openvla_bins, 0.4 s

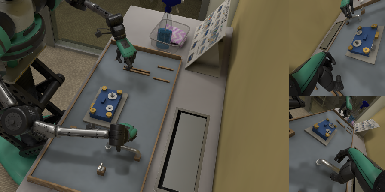R -91 185 1200, -8 69 72, 26 -68 68, 42, tips 15 18 125, 23 75 125, 6 75 125, -10 40 66, -21 39 60. L -99 -143 1478, -9 69 72, -63 -60 49, 24, tips 16 -20 107, 17 -74 107, 6 -44 74, -10 -40 66, -22 -39 59. Base. Camera 1838, 8 -69 -72

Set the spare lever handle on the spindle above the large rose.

126 138 139 128 128 128 79 128 132 128 128 124 128 128 123 128 128 128 128 128 128 128 128 128 128 128 128 128 65 128 128 128 128 128 128 128 128 128 128 128 128 128 128 128 128 128 128
